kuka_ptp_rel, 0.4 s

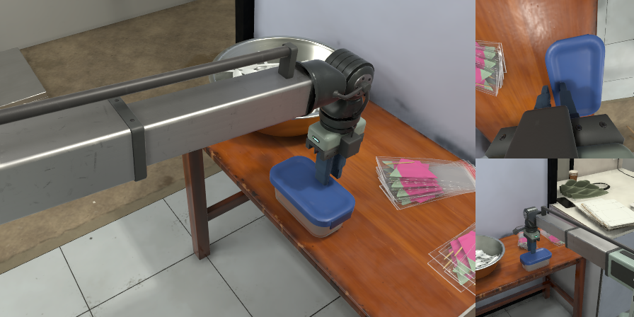R joints -44 84 241 241 0 -84 89, 752 677 78, 0 0 -100, -71 -70 0, 22. Camera 701 35 687, -14 72 -68, 98 19 0

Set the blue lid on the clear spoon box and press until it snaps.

PTP_REL {A1 0.03, A2 0.48, A3 -2.4, A4 -2.4, A5 0.00, A6 -0.48, A7 -0.03}
